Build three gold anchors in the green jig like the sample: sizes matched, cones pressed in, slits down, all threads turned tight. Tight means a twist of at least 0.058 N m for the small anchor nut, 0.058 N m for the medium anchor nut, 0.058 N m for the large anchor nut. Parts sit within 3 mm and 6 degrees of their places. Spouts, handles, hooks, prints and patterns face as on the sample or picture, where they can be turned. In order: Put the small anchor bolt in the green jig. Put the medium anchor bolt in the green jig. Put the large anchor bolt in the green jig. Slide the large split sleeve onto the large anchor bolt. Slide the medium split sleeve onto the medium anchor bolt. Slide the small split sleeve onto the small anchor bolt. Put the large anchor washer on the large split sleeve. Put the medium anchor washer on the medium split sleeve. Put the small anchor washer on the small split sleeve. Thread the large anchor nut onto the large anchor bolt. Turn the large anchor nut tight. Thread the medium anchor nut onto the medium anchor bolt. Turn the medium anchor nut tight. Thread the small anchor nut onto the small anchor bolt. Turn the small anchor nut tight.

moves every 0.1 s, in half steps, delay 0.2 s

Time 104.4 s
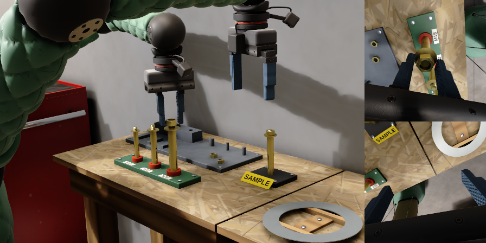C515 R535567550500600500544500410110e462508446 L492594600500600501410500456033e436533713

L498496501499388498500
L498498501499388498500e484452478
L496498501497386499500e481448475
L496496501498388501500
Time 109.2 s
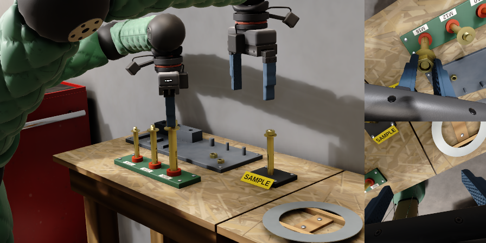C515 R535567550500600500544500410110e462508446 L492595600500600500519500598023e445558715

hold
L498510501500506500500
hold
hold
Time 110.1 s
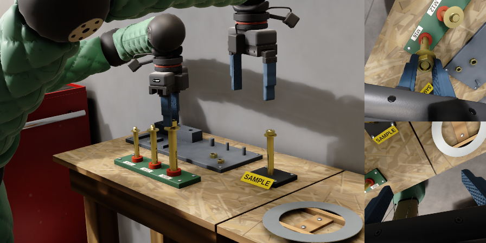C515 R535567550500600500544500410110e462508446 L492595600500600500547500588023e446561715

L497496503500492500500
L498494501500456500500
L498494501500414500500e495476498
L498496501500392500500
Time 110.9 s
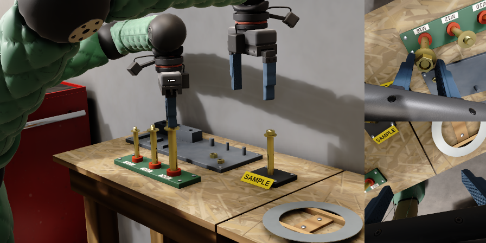C515 R535567550500600500544500410110e462508446 L492594600500600500469500595033e443552716

L498496501500388500500e489460493
L496496501500390500500
L496496501500386500500e489458491
L496498501500386500500
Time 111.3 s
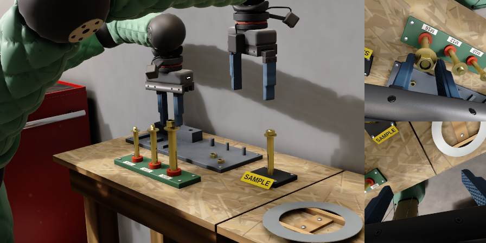C515 R535567550500600500544500410110e462508446 L492594600500600500410500544033e440543715

L498496501499388498500e487458488
L498498501499388498500
L498496501500388500500e486454484
L496498499498386501500
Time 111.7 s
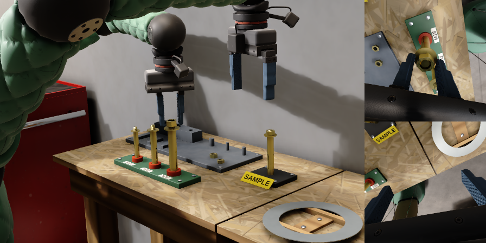C515 R535567550500600500544500410110e462508446 L492594600500600500406501466033e436533713

L496498501500386500500e485450480
L496498501500388500500
L498496501499388498500e482448472
L498498501499388498500
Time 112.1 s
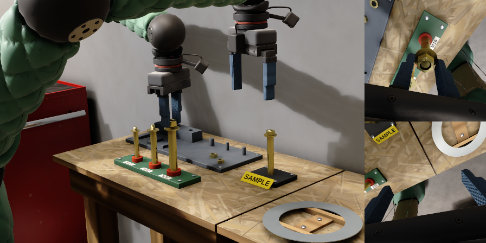C515 R535567550500600500544500410110e462508446 L492595600500600501460500408033e432522710

L496496501500388500500e480446467
L496496501500386500500
L496496501499388498500e478444461
L498496501499388498500
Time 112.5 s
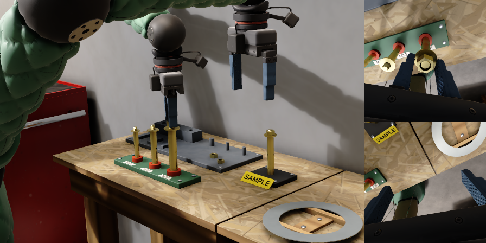C515 R535567550500600500544500410110e462508446 L492595600500600501539501408033e426509704

L498496501500388500500e477442451
L496496501500388500500
L496496501499394498500e477446447
L496496501499432498500
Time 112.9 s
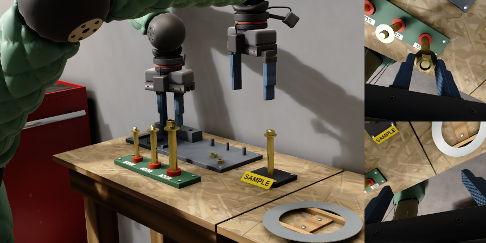C515 R535567550500600500544500410110e462508446 L492595600500600500593500464033e419496694

hold
hold
L499498503500500500467
L498498501
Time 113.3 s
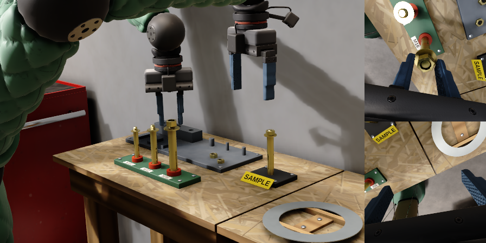C515 R535567550500600500544500410110e462508446 L492594600500600500600500504033e416491690

hold
hold
hold
hold
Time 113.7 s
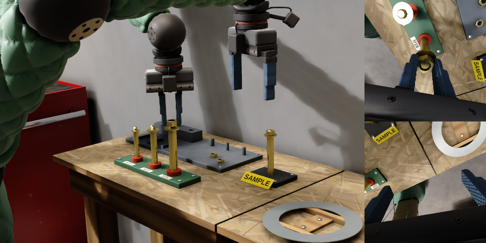C515 R535567550500600500544500410110e462508446 L492595600500600501600500504023e416491690

L496498501498504501500
L496502501498516501500
L496506501500534500500
L496508499500566500500e537548527
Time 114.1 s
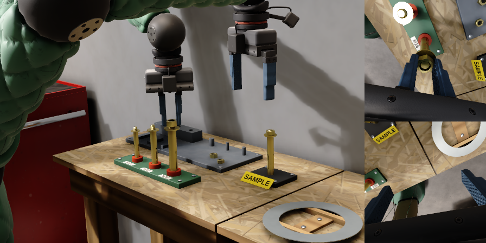C515 R535567550500600500544500410110e462508446 L492595600500600500600500502023e417492691

L498508501501592502500e543564538
L498508501501608502500e547576545
L496508501499610503500e547578545
L496508501501612502500e545576539
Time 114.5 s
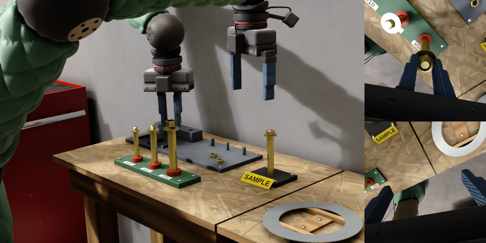C515 R535567550500600500544500410110e462508446 L492595600501600501588500453023e422501699

L496508501501612502500e543574534
L496508501501612502500e541574528
L494508502501612502500e539572527
L494508502501608502500e538570523
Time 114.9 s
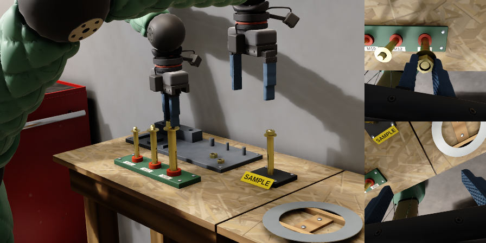C515 R535567550500600500544500410110e462508446 L492595600501600500529500404023e428514707

L494508502501612502500e536570519
L496508501503612501500e535568515
L497508503503610501500e534566512
L497508503503608501500e531562510
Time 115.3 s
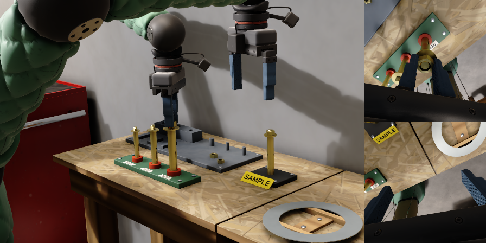C515 R535567550500600500544500410110e462508446 L492595600501600500452500412023e433526711

L497508503502610499500e529562509
L496508501502610499500e528562507
L497508503502610499500e527560505
L497510503503612501500e527558503
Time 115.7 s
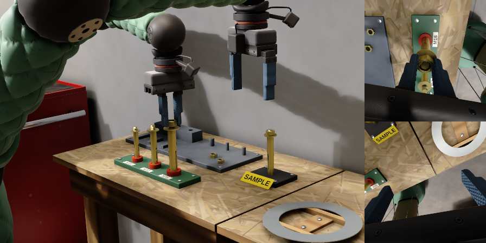C515 R535567550500600500544500410110e462508446 L492595600500600500405500470023e437537714

L499510503501610502500e524556502
L498510501502612499500e523554500
L496510501502612499500e523556500
L496510501502610499500e522556501
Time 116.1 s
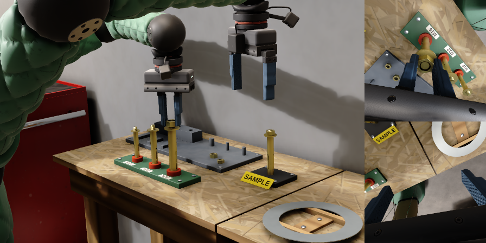C515 R535567550500600500544500410110e462508446 L492595600500600500412500547023e441546715

L497510503500612500500e521558499
L499510503501610502500e519554500
L499510503500608500500e518548496
L498510501502610499500e518548496
